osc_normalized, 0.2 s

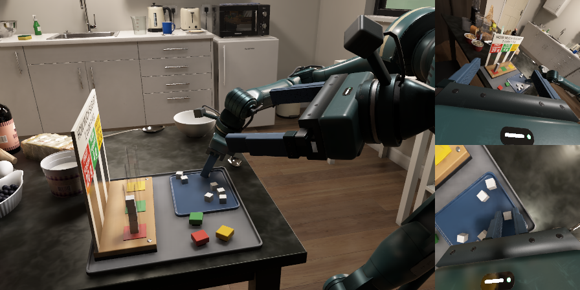R 525 -299 27, 41 -13 -90, -28 -96 1, 23. L 481 116 316, 74 -63 -22, -60 -78 20, 110. Base. Camera 572 501 454, -9 -91 -40, -99 10 -2

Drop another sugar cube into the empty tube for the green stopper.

[0.000, 0.002, -0.002, 0.000, 0.000, 0.000, 0.76, 0.000, 0.000, 0.000, 0.000, 0.000, 0.000, -1.00, 0.000, 0.000, 0.000]
